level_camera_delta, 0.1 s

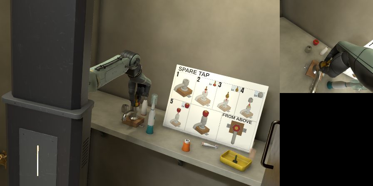R 53 643 1561, -1 100 0, 54 0 84, 9, tips 19 36 148, 21 74 150, 8 53 77, -13 50 68. Camera 758, 4 36 93, 99 -11 0

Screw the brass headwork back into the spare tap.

R499500498499526499491t505533487i507465484m500501499r500502499
